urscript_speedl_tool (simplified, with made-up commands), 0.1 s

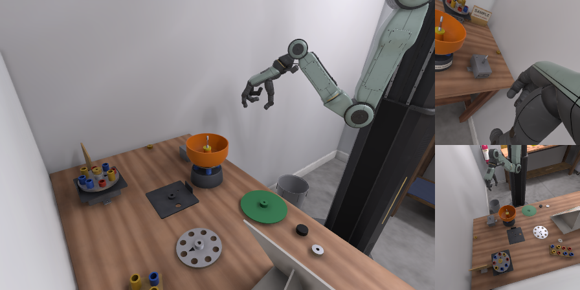R 177 324 946, -2 100 0, -99 -2 16, 45, tips 23 16 143, 23 102 147, 7 58 117, -13 48 79. Base. Camera 1401, 2 48 88, 100 -3 0

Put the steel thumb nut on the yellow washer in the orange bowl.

speedl(in_tool([0.000, 0.000, 0.000, 0.00, 0.00, 0.00]), a=5)
rq_move(7)
set_thumb([-0.013, -0.023, -0.003])
set_index([0.014, 0.012, -0.003])
set_middle([0.008, 0.113, 0.011])
set_ring([0.000, 0.000, 0.000])
set_base([0.000, 0.000, 0.00])
